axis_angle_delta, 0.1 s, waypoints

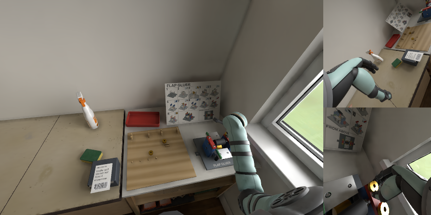R 367 -564 838, 0 0 -100, 25 -97 0, 13, tips 4 26 103, 19 54 106, 3 50 104. L 357 379 1120, 0 0 -100, -87 50 0, 64, tips 13 -1 104, 17 -78 106, 3 -77 105. Base. Head -22 36. Camera 125 -34 1399, 69 -30 -66, -37 -93 4

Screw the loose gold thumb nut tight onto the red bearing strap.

right position: 0.3 0.2 0.0; rotation: 0.00 0.02 1.00 0.8; gripper: 3.3; thumb: 0.9 -1.0 0.2; index: -0.1 0.8 0.0; middle: 0.0 1.1 0.1
left position: 0.1 0.1 -0.1; rotation: 0.11 -0.99 -0.04 0.2; gripper: 6.3; thumb: 0.0 0.0 0.0; middle: 0.0 0.0 0.0
base: 0.0 0.0 0.0
head: 0.2 0.1
